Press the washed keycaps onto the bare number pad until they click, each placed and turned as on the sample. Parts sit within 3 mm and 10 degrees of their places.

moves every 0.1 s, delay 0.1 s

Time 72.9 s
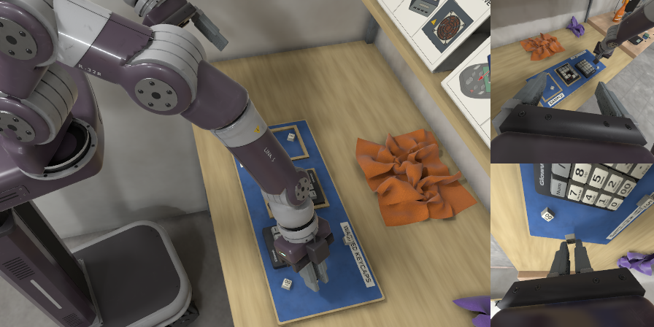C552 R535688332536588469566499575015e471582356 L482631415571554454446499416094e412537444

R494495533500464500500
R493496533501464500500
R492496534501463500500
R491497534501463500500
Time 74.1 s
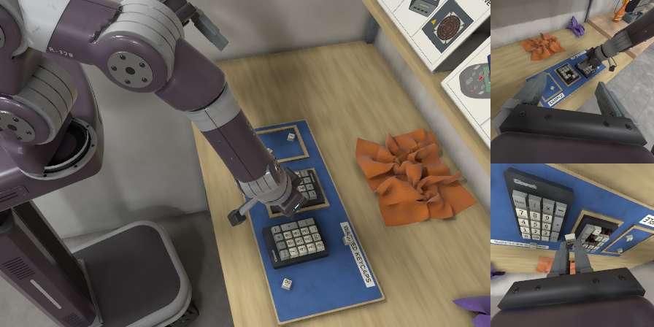C552 R524687374530589535423501564015e471578357 L482631415571554454446500416094e412537444

R488503531501464500500
R488503530500464500500
R487504530500463500500
R487504528500465500500
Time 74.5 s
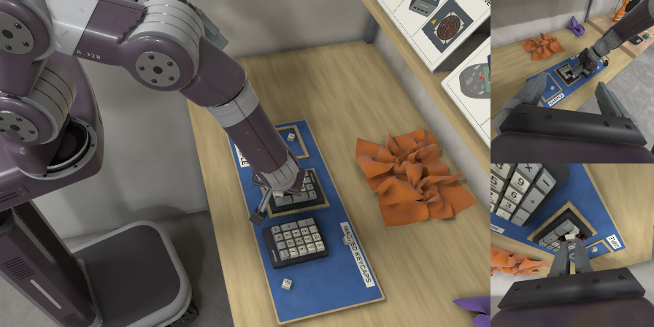C552 R519689389504589546400501507015e477581361 L482631415571554454446500416094e412537444

R490505521500473500500
R493505514500482500500
R496503508501491500500
R497500503501497500500
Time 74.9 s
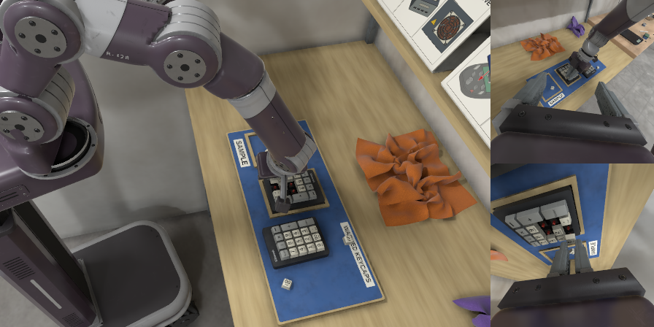C552 R516691395490589545402501478015e481584366 L482631415571554454446499416094e412537444

hold
hold
R499502500500500500500
R500505501500499500500
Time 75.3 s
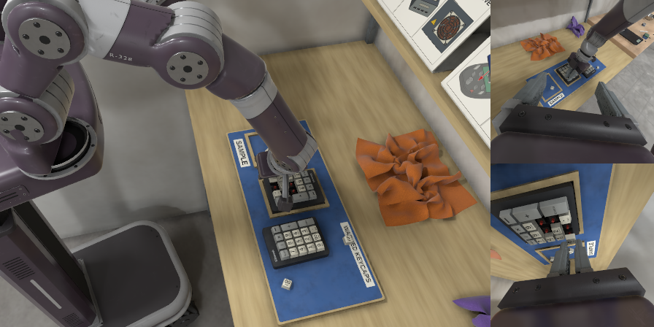C552 R516692395490589545403501477015e481585366 L482631415571554454446500416094e412537444

R500505501
R499504501
hold
hold
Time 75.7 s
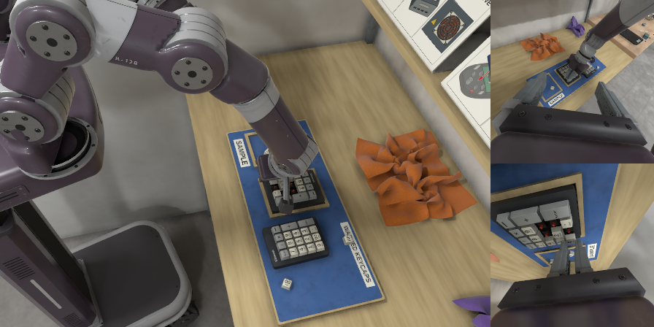C552 R516694396490589545403501476015e482587366 L482631415571554454446499416094e412537444

hold
R499499500500500499515
R499499500500500499506
hold
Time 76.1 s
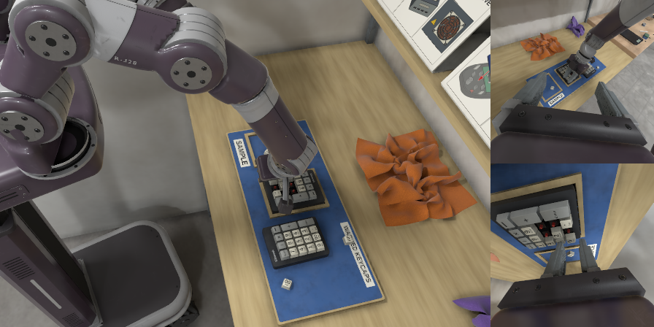C552 R516694396490589545403502476021e482586366 L482631415571554454446499416094e412537444

hold
R499498500
R499495501
R499494501500500500479
hold
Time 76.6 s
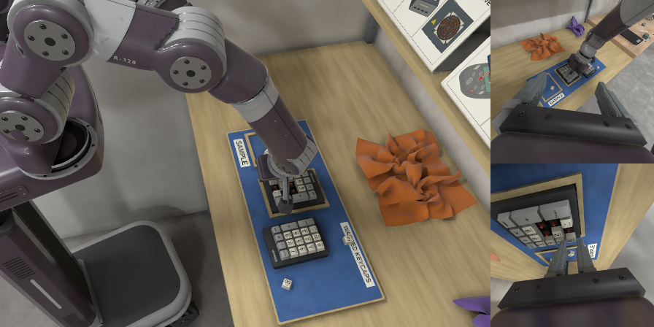C552 R516693396490589545403502477007e482585366 L482631415571554454446499416094e412537444

hold
hold
R499502500
R498507500
R498508500
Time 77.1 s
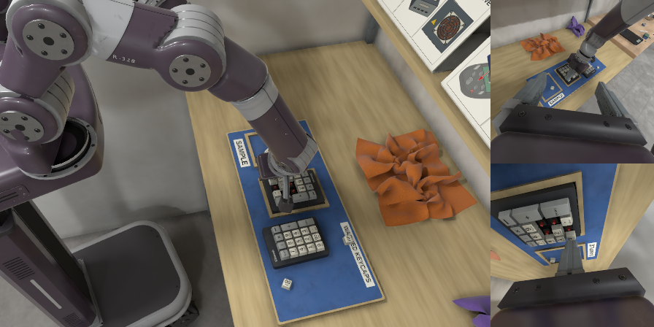C552 R516694396490588546403501476000e482587366 L482631415571554454446499416094e412537444

R498505500
R498505501
hold
hold
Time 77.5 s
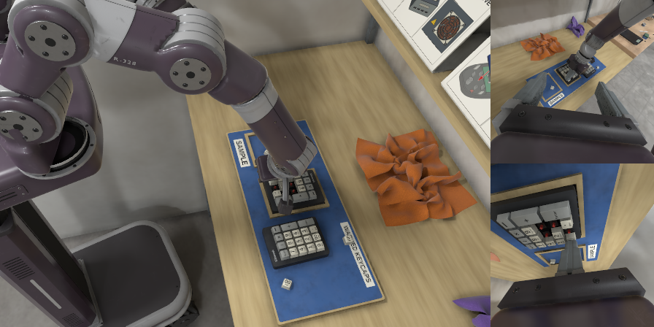C552 R516694396491588546403502477000e482587366 L482631415571554454446500416094e412537444

R499494503499502501500
R501485507499505501524
R507483520500510500500
R512488533500516500500
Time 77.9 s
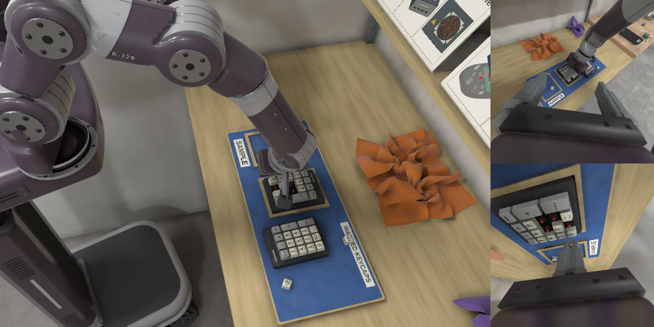C552 R518690400494589546401501485024e481583368 L483631415571554454446499416094e412537444

R516492544500518500500
R519495550500519500500
R521500552500519499500e499508530 Le502500500
R520504550500519499500e499512530 Le499500500
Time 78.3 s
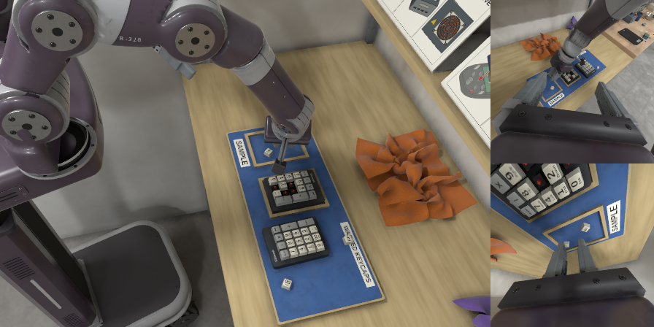C552 R527689423507589545401500516024e481584380 L482631415571554454446499416094e412537444

R514507540500515499500
R510509528501510499500
R505506514501505499500
hold
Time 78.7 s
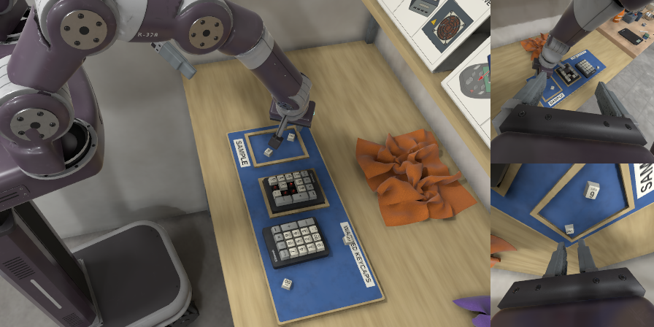C552 R530692433513589544404500528024e482588388 L482631415571554454446499416094e411537444

hold
hold
R500508500500501500500
R500516500501501500500
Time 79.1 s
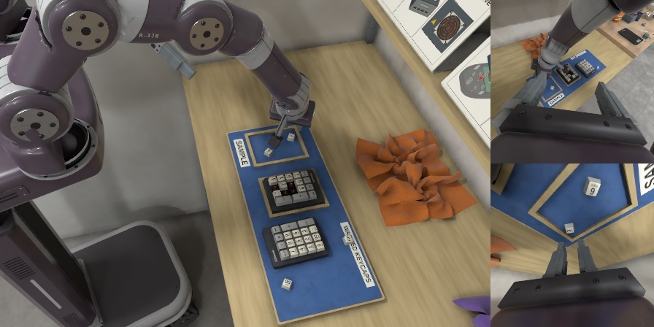C552 R530695433514589544404501529024e482590389 L482631415571554454446500416094e411537444

R499515500
R499510500
R499505500
R498502499
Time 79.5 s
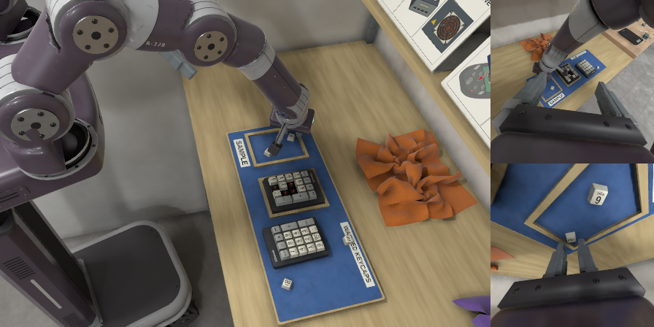C552 R531699433514588545404500529024e483594389 L482631415571554454446499416094e411537444

hold
R499499500
hold
R499499501500500500488
hold
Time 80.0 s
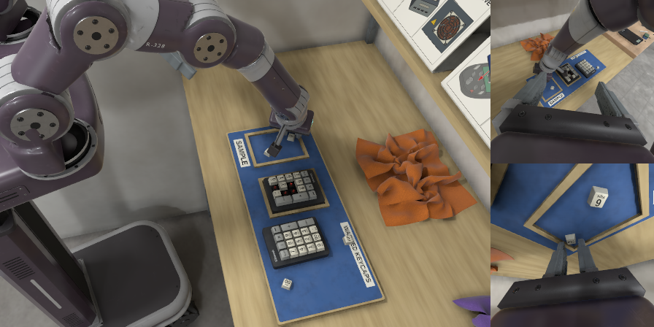C552 R531699433514588545404500529020e483595389 L482631415571554454446499416094e411537444

R499499500
hold
hold
R499499500500500499496
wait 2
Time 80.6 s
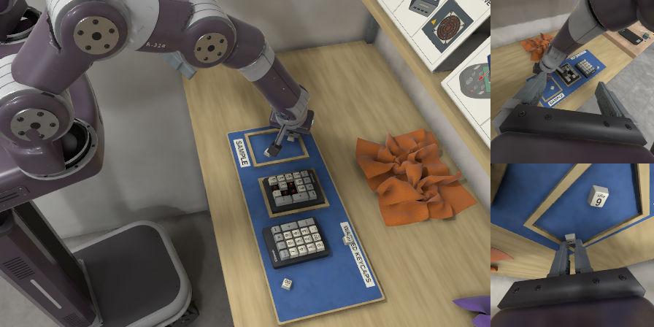C552 R531699433515588545404501529015e482595389 L482631415571554454446499416094e411537444

R497488491500497500500
R495478479500492500500
R492472464499487501500
R489473452499483501500
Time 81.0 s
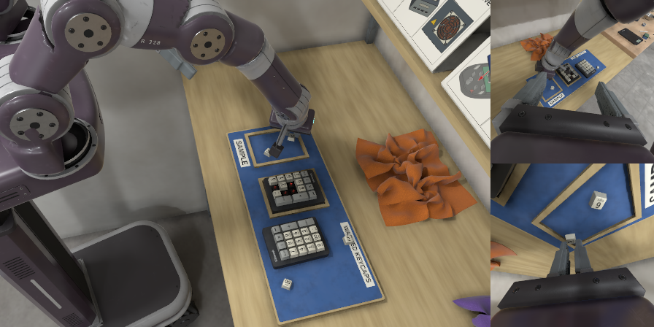C552 R530693427511588546402502522015e482587383 L482631415571554454446499416094e411537444

R488483446500481501500
R488495444500481501500e502497467 Le502500500
R489502445499482501500e504503469
R489505447499482501500e506506471
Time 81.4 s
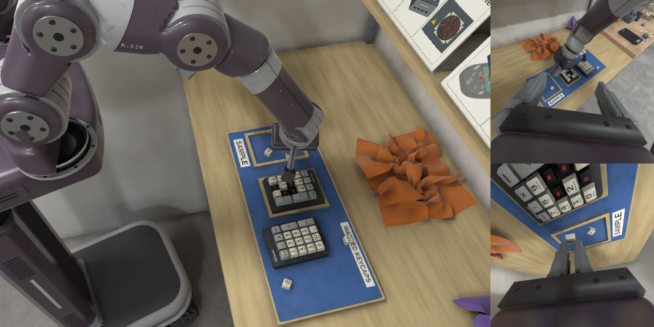C552 R525688401497588547400501492015e483584368 L482631415571554454446500416094e412537444

R490508457499485500500e505509477
R492508470499490500500
R495504484499495500500
hold
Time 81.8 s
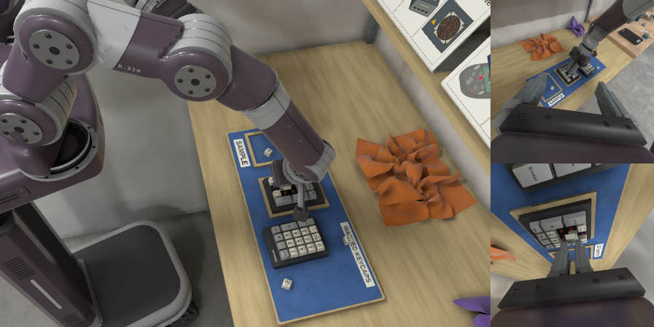C552 R523691388490589545403501477015e484587361 L482631415571554454446500416094e411537444

R499500500
hold
hold
R499502501
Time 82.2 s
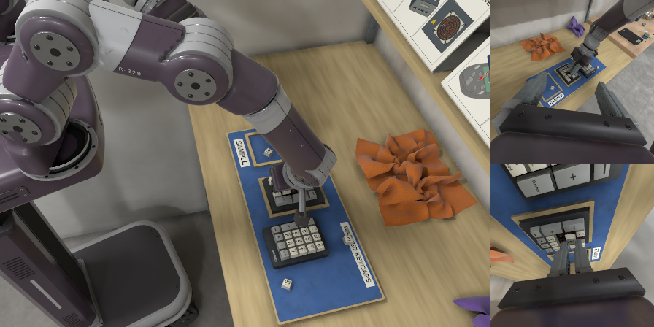C552 R523691387490589545403501476015e484587361 L482631415571554454446499416094e411537444

R499506501500501500500
R499506501
R499504501
hold
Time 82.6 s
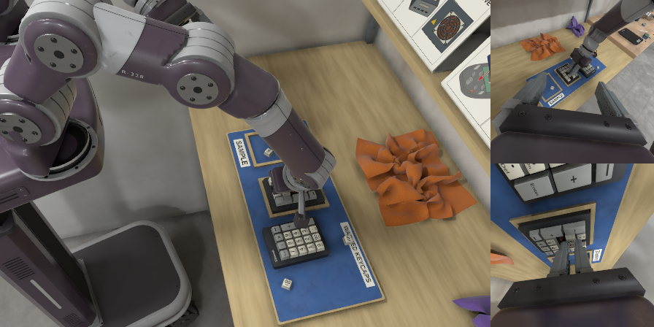C552 R523694387490589545403501477015e485589361 L482631415571554454446499416094e411537444

hold
hold
R499499500500500500515
R499499500500500500506
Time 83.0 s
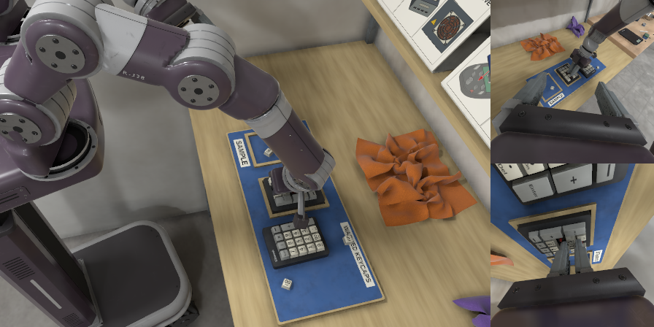C552 R523694387490589545403501477025e485589361 L482631415571554454446499416094e411537444

hold
hold
R499498501
R498495501
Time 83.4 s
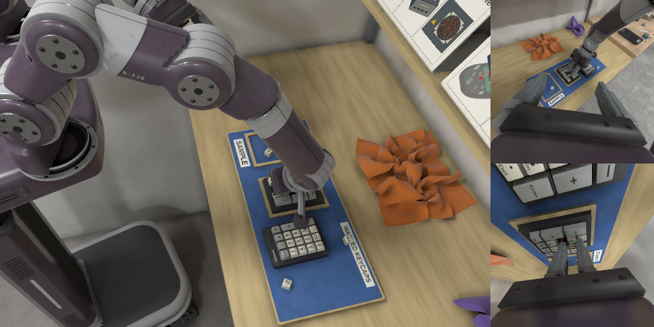C552 R523694387490589545403501477021e485589361 L482631415571554454446499416094e411537444

R498494501500500499479
hold
R499498501500500500500
hold
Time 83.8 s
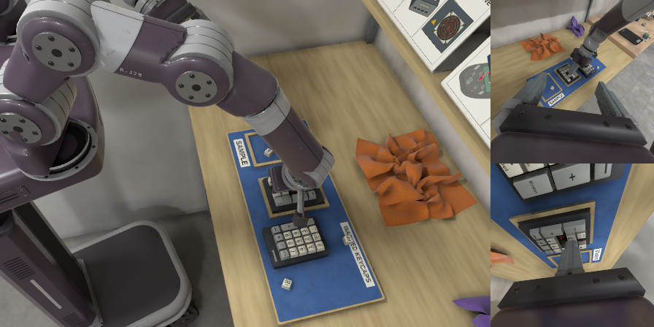C552 R523693388490589545403501477000e485588361 L482631415571554454446500416094e411537444

R499502500
R499508500
R499508500
R498506500
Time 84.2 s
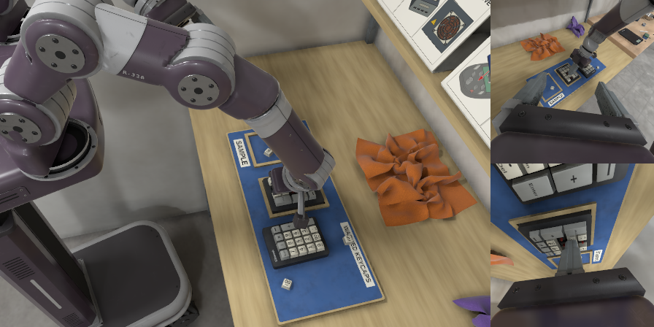C552 R523694388490589545403501477000e485589361 L482631415571554454446500416094e411537444

hold
hold
R499495499500502500500
R499485494500505500524
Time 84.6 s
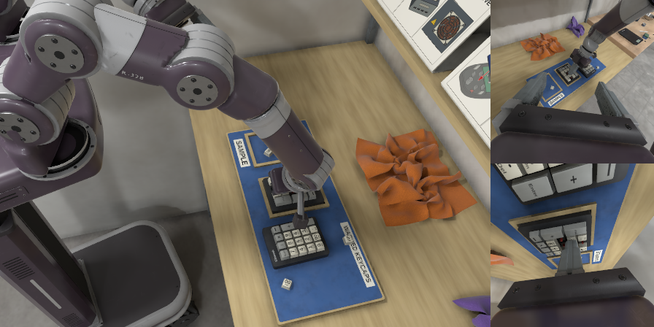C552 R523693387491589545402501478000e485589361 L482631415571554454446499416094e411537444

R499483480500510500500
R498487465499515500500
R497491453499517500500
R498493447500517500500
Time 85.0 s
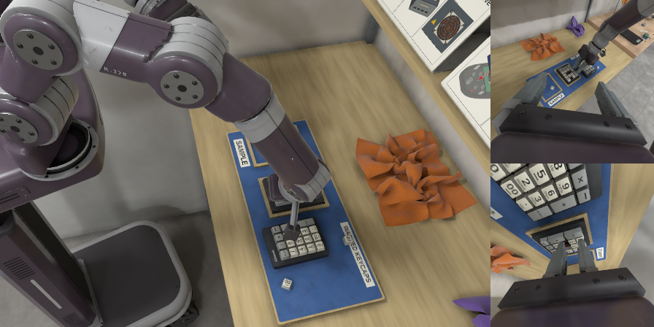C552 R523688371502589546400502501024e481582353 L482631415571554454446499416094e411537444

R498497445500518501500
R498500445500518501500
R498503444499518500500e489506470 Le501500500
R499506446499517500500e489510472 Le502500500
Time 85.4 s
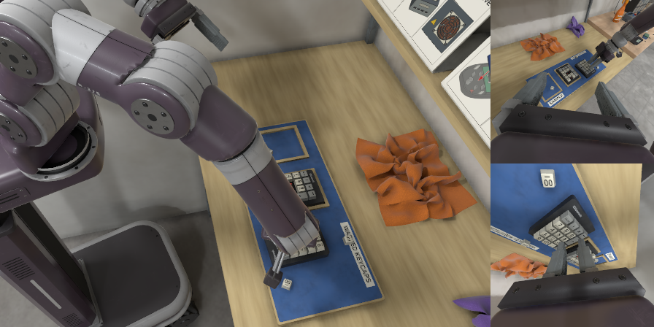C552 R523688347513589544404501527024e477582339 L482631415571554454446499416094e411537444

R498510456499513500500
R498511469499509500500
R499507485499505500500
R499502496499502500500
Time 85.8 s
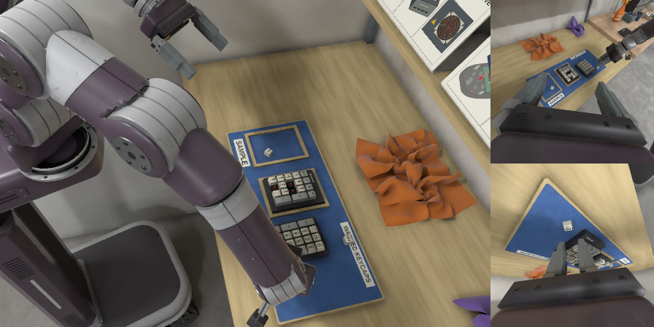C552 R523692335518589543408501538024e475587331 L482631415571554454446500416094e412537444

hold
hold
R499508500
R500517500
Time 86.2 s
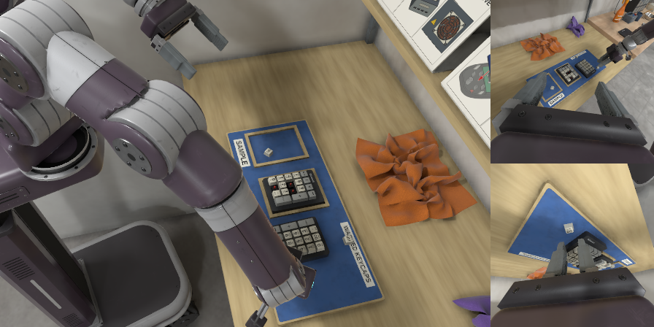C552 R523694335518589542408501538024e475588331 L482631415571554454446499416094e412537444

R500516500
R499510501
R499505501
R499502501
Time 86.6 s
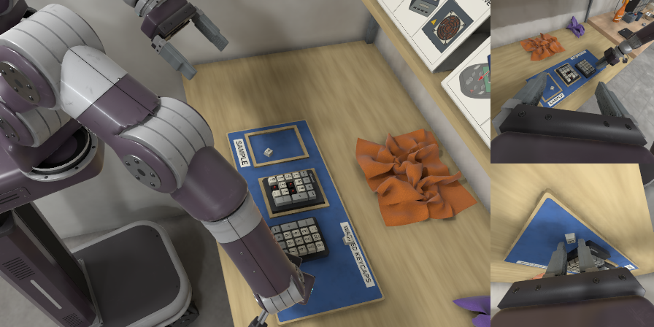C552 R523699335518589542408500538024e477593330 L482631415571554454446499416094e412537444

hold
hold
R499499500500500500488
hold
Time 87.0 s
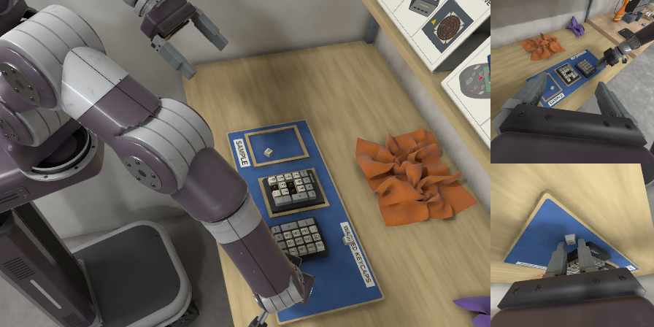C552 R524700335518589542408501538015e477593330 L482631415571554454446499416094e412537444

hold
hold
R498499500500500500496
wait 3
R499488509499506500500
R499477520500512500500
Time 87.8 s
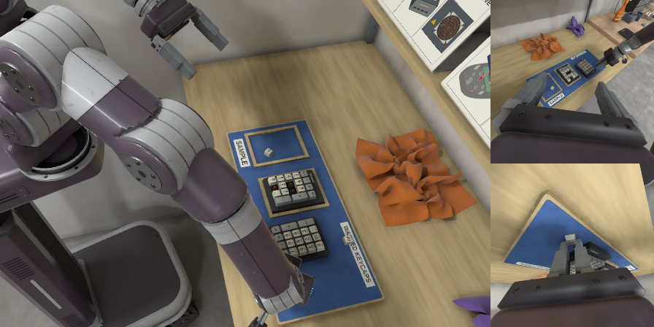C552 R524698336519589541409501542015e476591332 L483631415571554454446500416094e412537444

R498471535500517500500
R497471547500522500500
R497480551501524500500
R497491551501525500500e481489540 Le501500500
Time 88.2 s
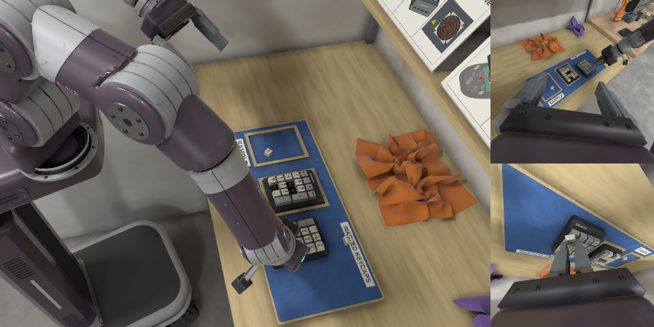C552 R523688352530589534423501564015e470577346 L482631415571554454446499416094e412537444

R497498551501525500500e481497541 Le502500500
R497501548501524499500
R497502539501519499500e488503530
R497502529501513500500e493503521
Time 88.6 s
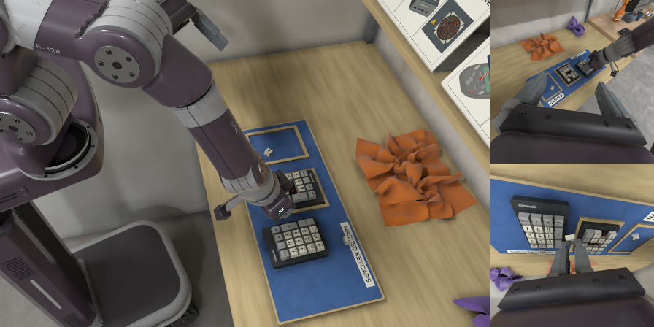C552 R521688374541589520454501589015e463577362 L482631415571554454446499416094e412537444

R498503522500511500500e494504517 Le499501500
R499502521500511499500e494504516 Le500500500
R498502520500510499500e497504515
R498503517501508500500e500504513 Le501500500
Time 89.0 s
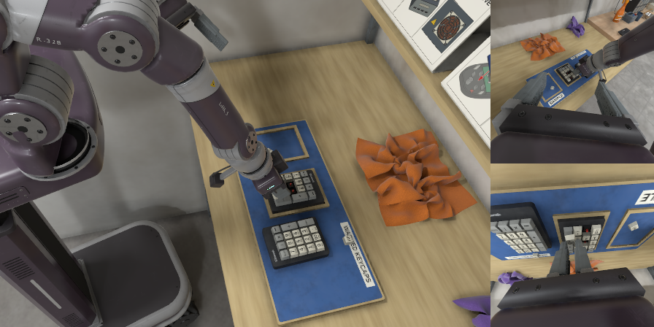C552 R520689382543589514467501594015e460579369 L482631415571554454446500416094e412537444

R498505515501507500500e503503512
R498505512500506500500e505502511
R498502506500504499500e503501507
R498500502e500500503
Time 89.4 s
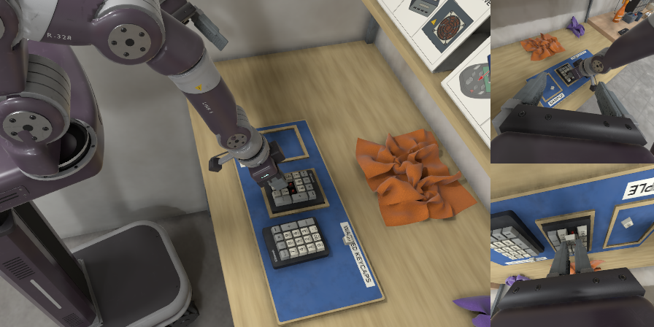C552 R520691388545589511477500597015e462580373 L482631415571554454446499416094e412537444

R499499501500500500500e500500501
hold
R499499500
R498500500500501500500
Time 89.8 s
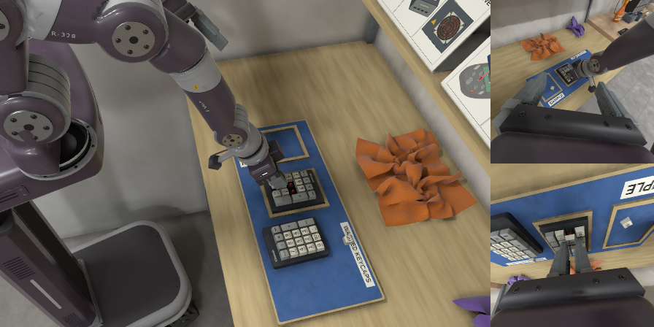C552 R520691389544589511477500597015e462580373 L482631415571554454446499416094e412537444

R499502500
R499505500500501500500
R499504500e506503503
R499503500e506501502
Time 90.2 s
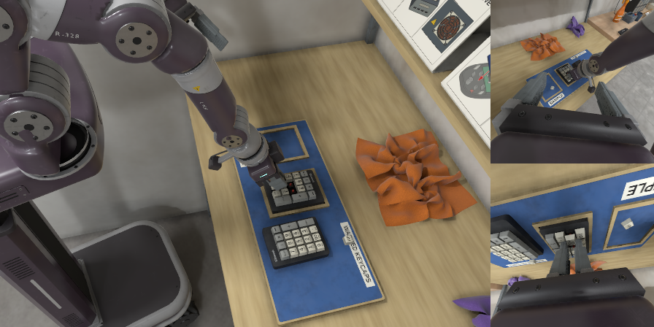C552 R520693389544589510478500598015e464581374 L482631415571554454446499416094e413536444

Re503501501
hold
hold
hold
